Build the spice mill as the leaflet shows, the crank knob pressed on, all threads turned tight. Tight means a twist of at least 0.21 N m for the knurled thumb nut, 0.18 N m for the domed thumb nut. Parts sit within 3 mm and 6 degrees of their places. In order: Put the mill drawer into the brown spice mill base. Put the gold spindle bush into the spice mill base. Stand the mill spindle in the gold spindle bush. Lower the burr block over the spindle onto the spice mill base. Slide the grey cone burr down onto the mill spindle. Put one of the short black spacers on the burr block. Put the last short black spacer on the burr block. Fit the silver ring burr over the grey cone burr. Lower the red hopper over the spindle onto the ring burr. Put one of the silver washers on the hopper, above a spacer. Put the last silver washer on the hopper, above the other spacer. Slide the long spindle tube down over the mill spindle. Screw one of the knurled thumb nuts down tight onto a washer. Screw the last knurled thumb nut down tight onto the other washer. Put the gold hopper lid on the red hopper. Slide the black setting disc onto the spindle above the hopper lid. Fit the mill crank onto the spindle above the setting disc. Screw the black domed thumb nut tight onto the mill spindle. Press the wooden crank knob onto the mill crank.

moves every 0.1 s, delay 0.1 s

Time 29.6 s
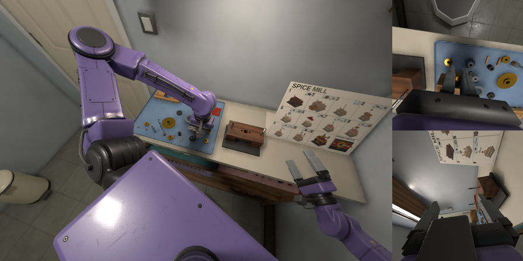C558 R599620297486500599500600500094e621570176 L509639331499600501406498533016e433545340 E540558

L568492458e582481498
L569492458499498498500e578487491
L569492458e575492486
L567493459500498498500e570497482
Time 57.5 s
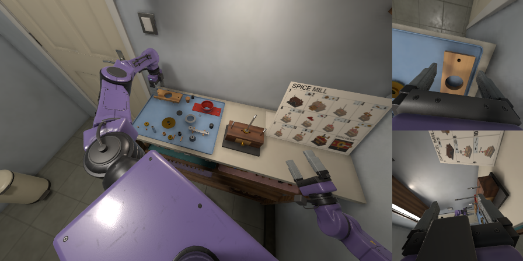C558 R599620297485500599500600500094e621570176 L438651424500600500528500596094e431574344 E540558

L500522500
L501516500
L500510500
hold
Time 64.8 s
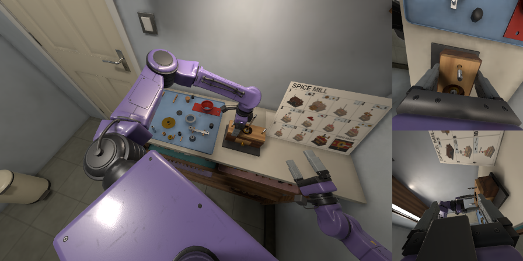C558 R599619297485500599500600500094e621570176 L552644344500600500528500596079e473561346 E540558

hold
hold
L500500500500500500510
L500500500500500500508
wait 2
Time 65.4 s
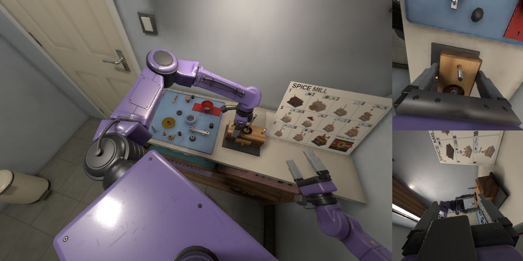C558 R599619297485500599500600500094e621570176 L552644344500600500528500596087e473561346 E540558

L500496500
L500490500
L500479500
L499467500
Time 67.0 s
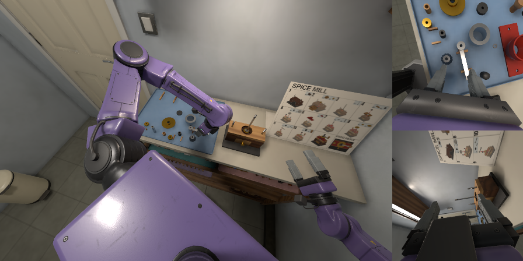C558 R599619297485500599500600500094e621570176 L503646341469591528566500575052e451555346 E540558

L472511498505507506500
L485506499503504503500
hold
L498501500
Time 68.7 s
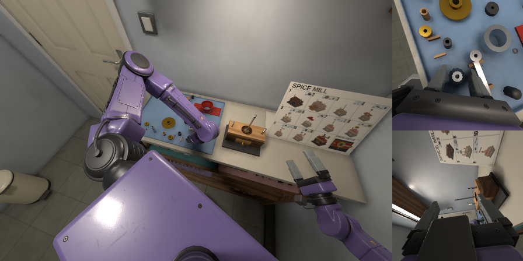C558 R599619297485500599500600500094e621570176 L493661340465587536572500569052e451564348 E540558

L500500500500500500460
L500500500500500500490
L500499500500501500490
L501493500500501500490
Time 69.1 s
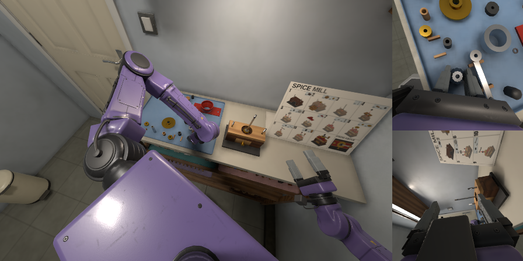C558 R599619297485500599500600500094e621570176 L493661340465587536572500569034e451564348 E540558

L505485500500502500500
L515471501500506500500
L528459501500511500500e508480497
L543451502500518500500e516477496
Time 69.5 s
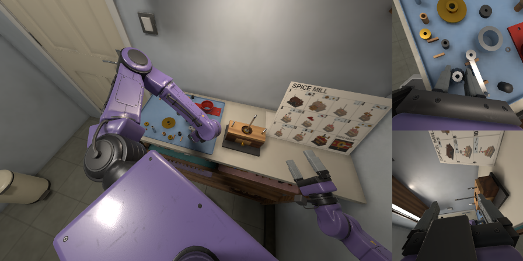C558 R599619297485500599500600500094e621570176 L496655340467587537575500566034e451561347 E540558

L555448502500523500500e521478496
L562447502501526500500e526477495
L564446502500527500500e525480494
L564446501500527500500e524481493
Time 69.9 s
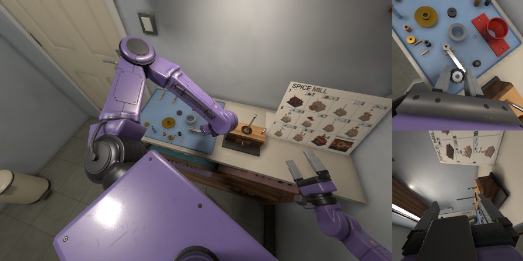C558 R599620297485500599500600500094e621570176 L515638341478586545590500544034e457553346 E540558

L564446501500527500500e523484493
L565447501500527500500e523487493
L565446501500527499500e523489493
L565447501500527499500e523492493
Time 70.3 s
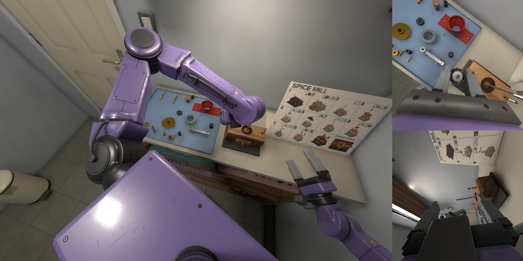C558 R599619297485500599500600500094e621570176 L537619342492587549599501514034e465547344 E540558

L564448501500527499500e524494493
L559456500500525499500e524499494
L551466500500522499500e522503495
L537489500501515499500
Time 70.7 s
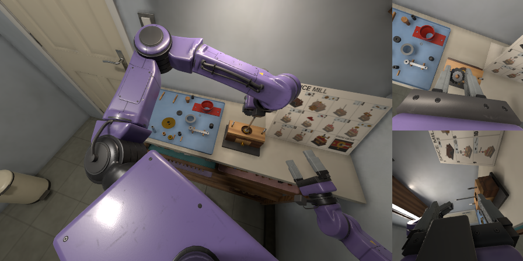C558 R599620297485500599500600500094e621570176 L558602342508587549599501483034e474545341 E540558

L522508501501509499500
L510519501
L503519501500502500500
L500513500
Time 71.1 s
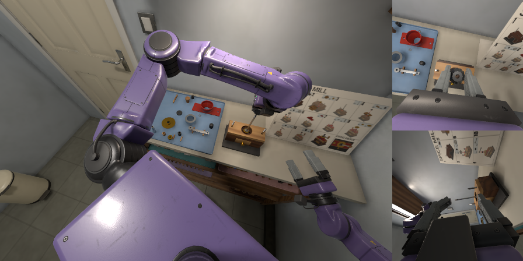C558 R599620297485500599500600500094e621570176 L566604342514586548596500472034e479547341 E540558

L499507500
hold
hold
hold
L500500500
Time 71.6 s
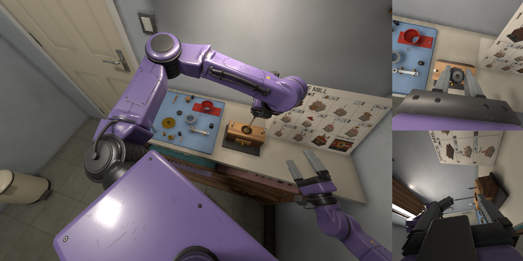C558 R599619297485500599500600500094e621570176 L566606342514587548596501472034e479549341 E540558

L500501501
L501503501500500499500
L501505501
L501506501
L500505500
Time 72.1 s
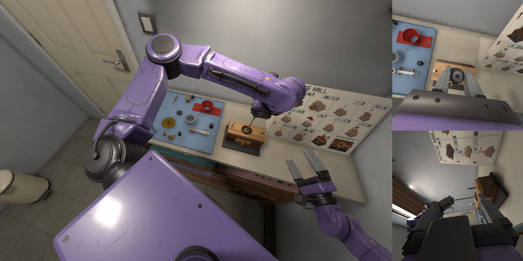C558 R599619297485500599500600500094e621570176 L566608342514586548596500472034e479549341 E540558

L500505500
L500505499
L500504500e501505501
hold
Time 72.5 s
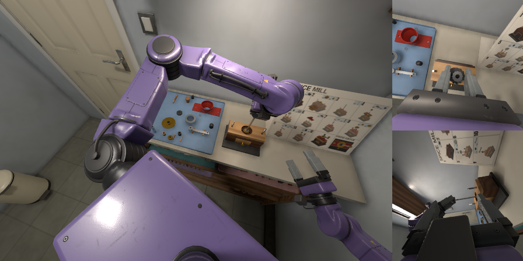C558 R599619297485500599500600500094e621570176 L566610342514586548596500472034e479550341 E540558

L499501500
hold
hold
hold
L500504500
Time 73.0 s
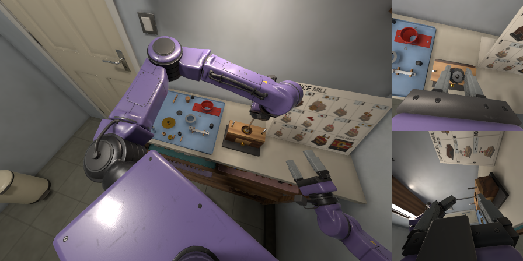C558 R599619297485500599500600500094e621570176 L566610342514586548596500472034e479551342 E540558

L500510500
L500521500
L500530500e505515502
L499537500e504519503
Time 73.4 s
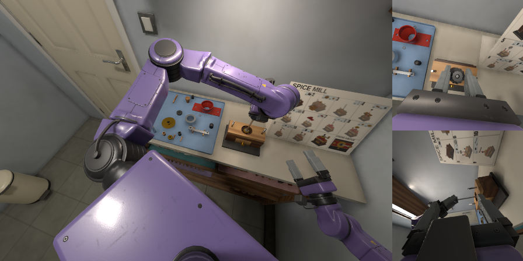C558 R599619297485500599500600500094e621570176 L566614343514586548596500472034e480552342 E540558

L499540499e504521503
L499541499e505521502
L499540499e506521501
L500536500e504520501
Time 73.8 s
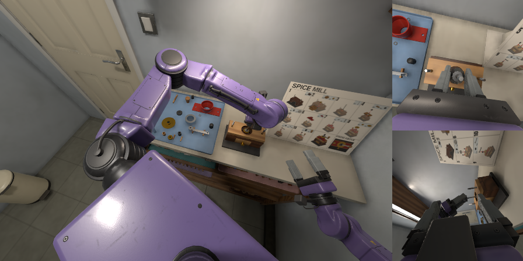C558 R599619297485500599500600500094e621570176 L566628342514587548596500472034e481559343 E540558

L499531500
L499522500
L499513499
L500505500
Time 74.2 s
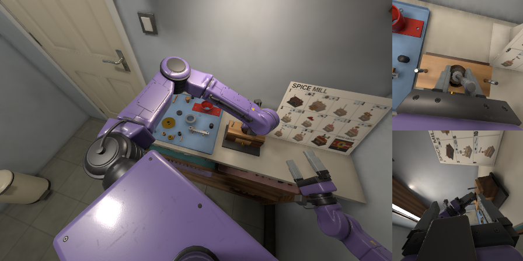C558 R599619297485500599500600500094e621570176 L566638342514586548596500472034e483565343 E540558

L500502499
hold
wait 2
L500500500500500500510
L500500500500500500508
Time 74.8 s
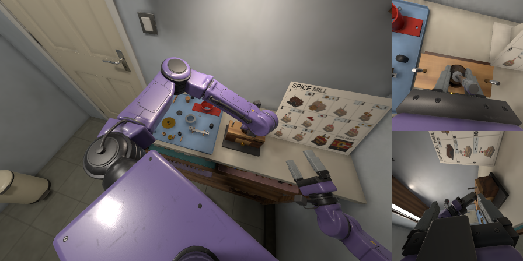C558 R599619297485500599500600500094e621570176 L566639342514586548596500472034e483566343 E540558

hold
hold
L499496500
L499490500
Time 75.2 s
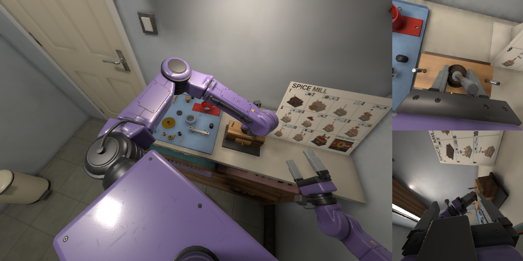C558 R599619297485500599500600500094e621570176 L566639342514586548596500472042e483566343 E540558

L500478500
L500465500e496485500
L500453500e493479500
L500447500e492475499
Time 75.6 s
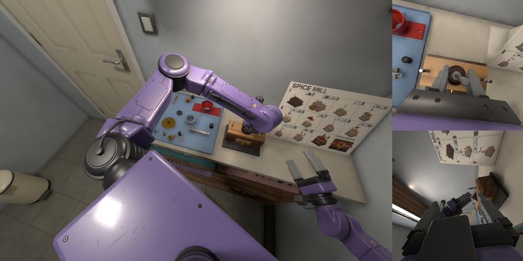C558 R599620297485500599500600500094e621570176 L566629342514586548596500472042e481561343 E540558

L500444500e493472497
L500443500e493472496
L499444500e494473495
L497446500500499500500e494474494
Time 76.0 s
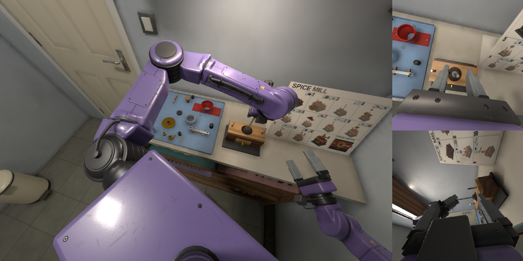C558 R599619297485500599500600500094e621570176 L566612342515586548596500472042e480554342 E540558

L490458501499496501500e491478496
L477475502497491501500e485484499
L461498503494484501500
L446519503491478501500
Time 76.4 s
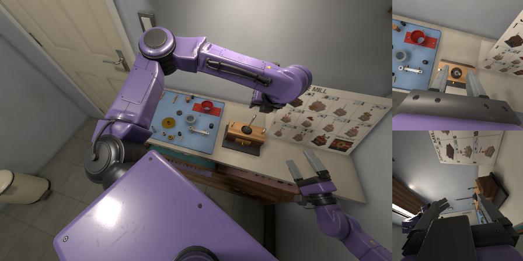C558 R599620297485500599500600500094e621570176 L561599343511587547597500477042e476546341 E540558

L437534503489474501500
L432541503489473501500e455511510
L431543502488472500497
L431543502488472500497
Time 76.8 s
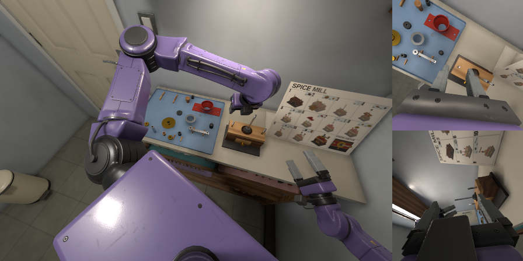C558 R599619297485500599500600500094e621570176 L541609344499592538600499506042e463546344 E540558

L432543502488471499497
L432542502489471498500
L432543501489472496500e435531493
L433542501490472495500e431534486
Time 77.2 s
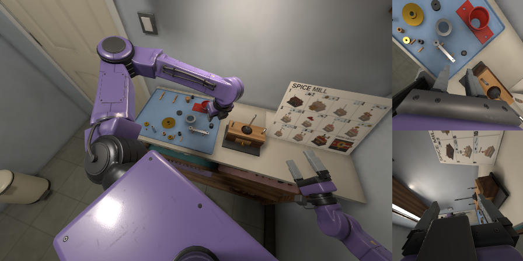C558 R599619297485500599500600500094e621570176 L518624344491597523592499539037e444552345 E540558

L433542501490472495497e428536478
L435541501490472494500
L437540501491473494500
L439539501492474493500
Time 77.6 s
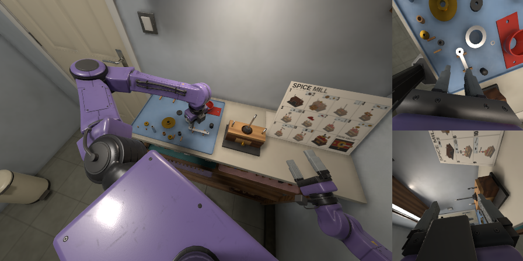C558 R599619297485500599500600500094e621570175 L493639345494600507572500570034e414567335 E540558

L448534501494477494500
L460525501496482495500
L475516501498489497500
L488508501e490502488
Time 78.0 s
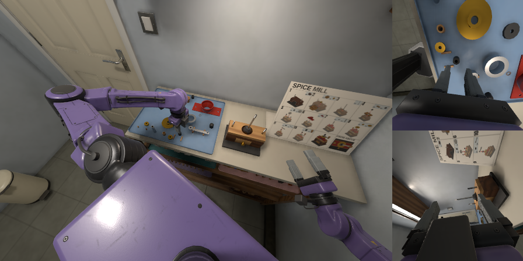C558 R599619297485500599500600500094e621570176 L479649345499600500555500584034e402575323 E540558

L495503501
hold
hold
L500500500
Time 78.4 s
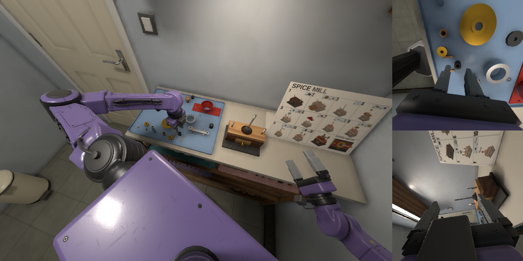C558 R599620297485500599500600500094e621570176 L476650345500600500553500585034e399576319 E540558

hold
hold
L500506500
L500514500
L500524500500499500500
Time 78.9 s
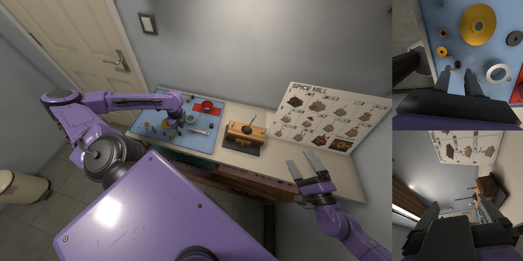C558 R599620297485500599500600500094e621570176 L476651345500600500553500585034e399576320 E540558

L501529500
L500526500
L500518500
L500509500500500500500
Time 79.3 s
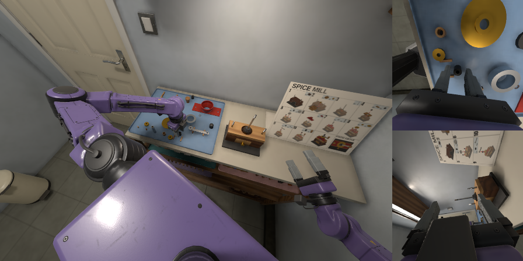C558 R599620297485500599500600500094e621570176 L476660345500600500552500585034e401575323 E540558

L500503500500500500465
hold
hold
hold
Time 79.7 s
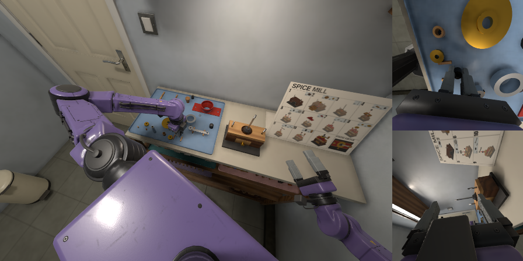C558 R599620297485500599500600500094e621570176 L476662346500600500552500586019e402575324 E540558

L500499500
L500493500
L500485500
L501472500
L503461499
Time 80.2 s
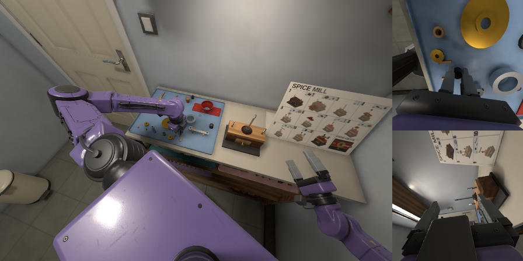C558 R599620297485500599500600500094e621570176 L476660346500600500552500585019e401575323 E540558

L512454498500502500500
L524454497500504501500
L542458496500506501500
L557463495500508500500
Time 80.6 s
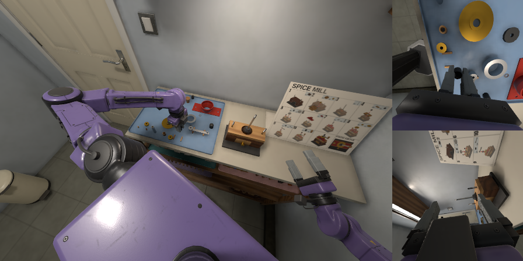C558 R599619297485500599500600500094e621570176 L480646345500600500553500585019e401575322 E540558

L566467493499509500500
L569469492499510500500
L570469492500510499500e568470534
L571468492500510499500
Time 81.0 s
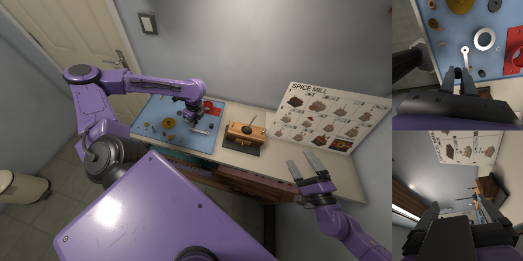C558 R599620297485500599500600500094e621570176 L500634343499600500562501579019e418564337 E540558

L571468491500510499500
L571468492500510499500
L572469492500510499500
L572469492500510499500e567483501
